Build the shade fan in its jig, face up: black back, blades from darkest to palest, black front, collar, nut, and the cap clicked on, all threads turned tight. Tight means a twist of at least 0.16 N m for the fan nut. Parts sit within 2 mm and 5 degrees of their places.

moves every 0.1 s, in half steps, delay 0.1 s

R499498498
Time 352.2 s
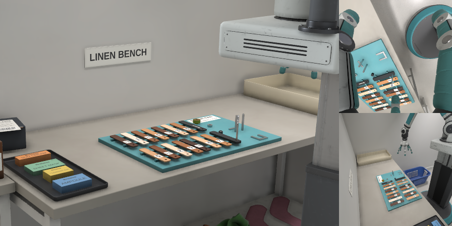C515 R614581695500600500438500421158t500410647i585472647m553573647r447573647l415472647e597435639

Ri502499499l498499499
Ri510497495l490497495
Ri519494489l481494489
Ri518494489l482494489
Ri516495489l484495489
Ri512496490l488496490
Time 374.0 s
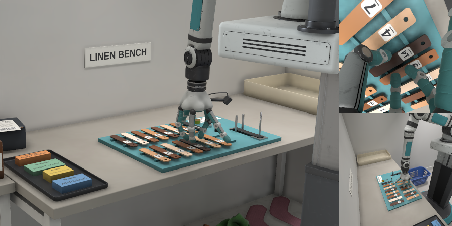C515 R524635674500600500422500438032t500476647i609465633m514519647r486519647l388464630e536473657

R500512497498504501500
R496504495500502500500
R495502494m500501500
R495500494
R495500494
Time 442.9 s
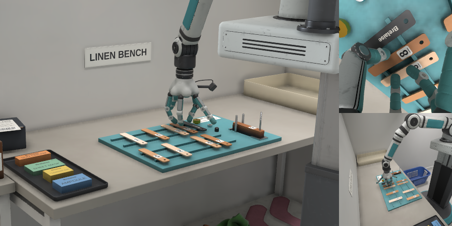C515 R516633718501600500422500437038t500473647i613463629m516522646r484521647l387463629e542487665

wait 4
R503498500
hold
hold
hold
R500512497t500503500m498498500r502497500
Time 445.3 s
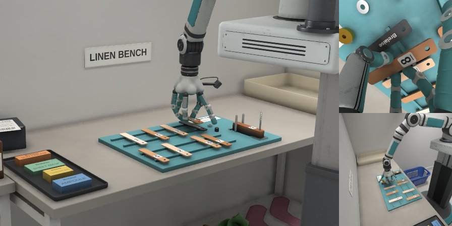C515 R524627717500600500422500437023t500480645i597468642m512517645r489516645l404469642e547479665

R590444492i501500499
R593452490t500508496i499501500r503493497
R596460487i497501501
R602474488
R604486488i496501502m498495498
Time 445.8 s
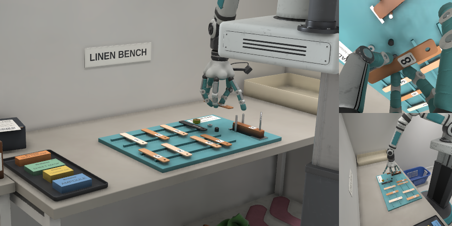C515 R550615715499600500422499437023t500480645i592470644m512517645r489515645l405469643e562465664

R602494488
R592500488
R565508493
R536514495
R515510496
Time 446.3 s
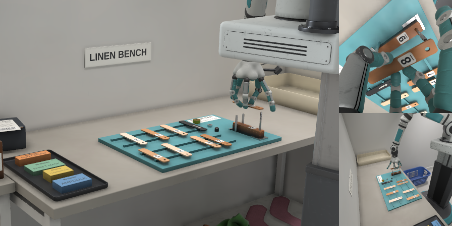C515 R570617713499600500422499437023t500480645i590471645m512517645r489515645l405469643e574464666

hold
hold
R500498497
hold
R500500497500498500500i499500500r502492496
R499502498500494500500
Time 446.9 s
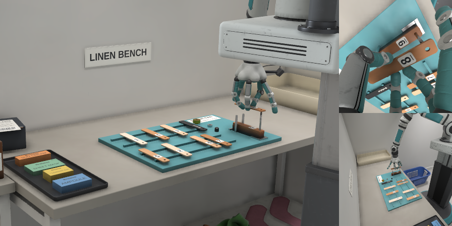C515 R571617713500600500422500437023t500480645i590471645m512517645r489515645l405469643e575464666

R499506498502492499500
R500510497
R500508497
hold
hold
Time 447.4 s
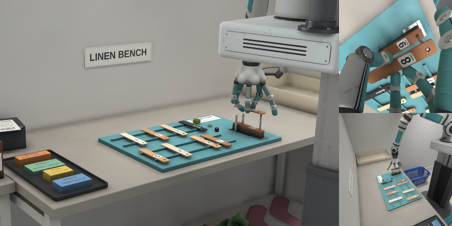C515 R571620713500600500425500434023t500480645i589471645m512516645r489515645l405469643e574466667

R500514497
R500532497501498502500
R500546497m499494498
R502550499
R502546499500500500500
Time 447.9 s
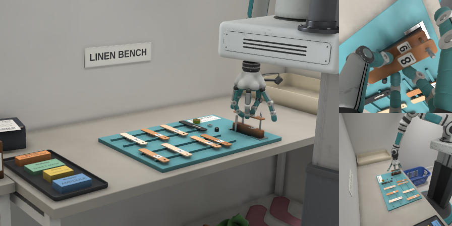C515 R571628713500600500426500433023t500480645i589471645m512516645r489515645l405469643e574474670

R500534497
R500518497
hold
hold
Rt500506497m499496499r501495498l496499497
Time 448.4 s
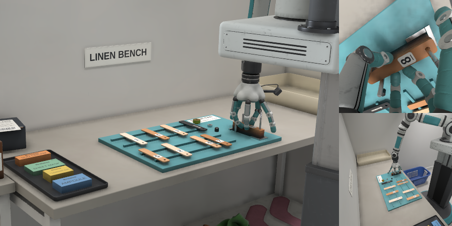C515 R571634713500600500426500433023t500480645i589471645m512516645r489515645l405469643e574478672

R499500498t500502499m500499499r500498499l499500499
Rt500499500m500501500r500501500l499500500
R502498499
R502496499t500499500m501501500r499501500
R500492497t500499500
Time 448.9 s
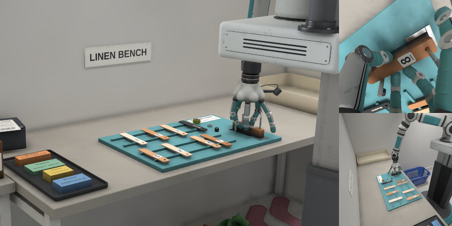C515 R571634713500600500426500433026t500479645i589471645m512517645r489516645l406469644e574478672

R500480497t500497500i504499498m503503500r497503500l496499498
R499464496t500497500m502502500l497499498
R492444489i508498496r498503500l495498497
R478434481t500498501i514496492m501502501r498503501l494498496
R453452461i515495490m501502501l489496491
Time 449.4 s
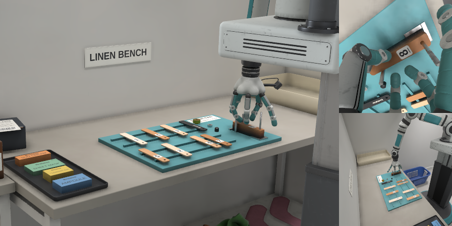C515 R570627712500600500426500433032t500475645i593470643m514520645r486519645l403469642e574472669

R432480441498502501500t500498501i514495490l492497494
R424506433500504500500i510497492m501501501
R425524431500504500500r499501500l490497492
R430536430498504501500i503499497l493498494
R437540437498504501500i502499498l494498494
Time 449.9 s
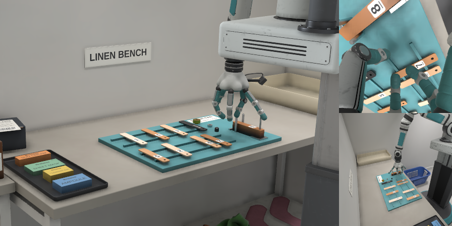C515 R551624696500600500424500435037t500473646i611464631m516522647r485521646l392465634e558466664

R454538457500504500500
R474534472l497499497
R490520487
R499506496
hold
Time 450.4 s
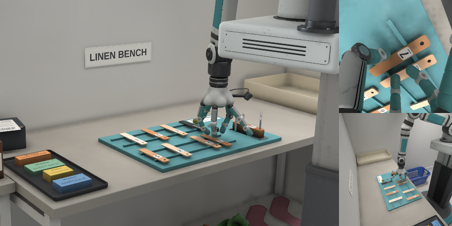C515 R542633688500600500422500437038t500473646i613463629m516522647r484522646l389464631e551471664

hold
R499512498t500503500m498498500r502498500l498500498
R498526497t500502499i500500501m498498499r501499500l499500499
R499528498t500506498i496501503m497495498r503496499l501500501
R503522500t500501500i500500501m500499500r501499500l498499498
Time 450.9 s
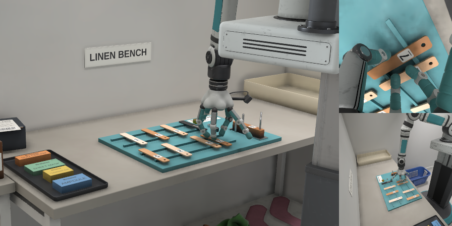C515 R541637687500600500422500437034t500475646i613463629m514520646r485520646l389464631e550476665

Rt500501500m499498500
R503502500t500504498i501500499m497496498r502497498l500501500
Rt500499500i503499497m499500500r500500501l498500498
Rt500499501i503499497m501502501l498499498
Rt500496502
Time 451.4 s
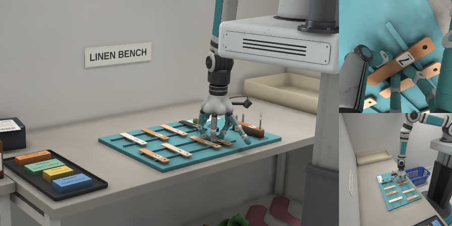C515 R542639688500600500422500437028t500478645i609464632m512517645r487518646l391465632e550477666

Ri503499497r502498500
Rr503496500
Rl499500499
Rr503496500
Rr503495500
